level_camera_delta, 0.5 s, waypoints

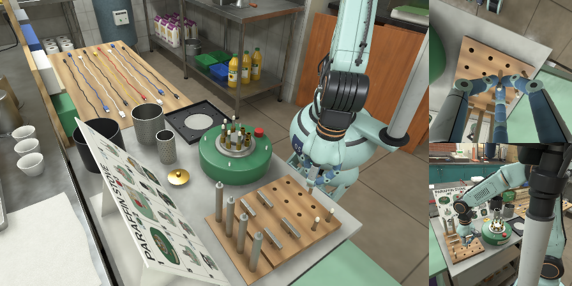R 251 518 474, 1 100 0, 41 -1 -91, 5, tips 0 -12 145, 8 5 144, -9 5 144. Base. Camera 627, 0 64 77, 100 0 0

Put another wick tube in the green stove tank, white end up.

R378441630500435500495t500507496i492495496m508495496 B500500500
